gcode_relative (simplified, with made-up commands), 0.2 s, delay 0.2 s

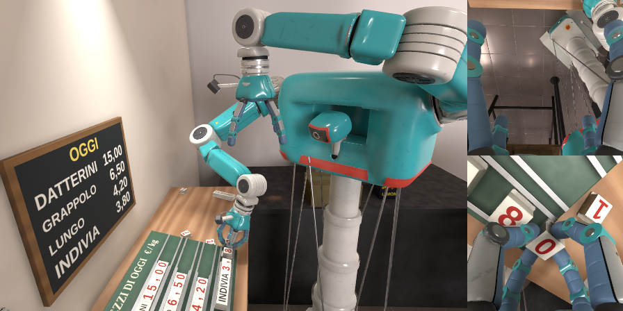R 371 -192 40, 24 -26 -93, -73 -69 0, 21, tips 0 -16 123, 17 0 123, 0 18 123, -18 0 122. L 418 -25 431, 0 0 -100, 0 -100 0, 126, tips 0 73 123, 73 0 123, 0 -73 123, -73 0 123. Base. Camera 846 372 573, -64 -71 -31, -73 68 -4

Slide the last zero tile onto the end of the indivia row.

T1 G91 G1 X9.8 Y10.9 Z-1.0 A1.5 B1.0 C0.0 S6.5
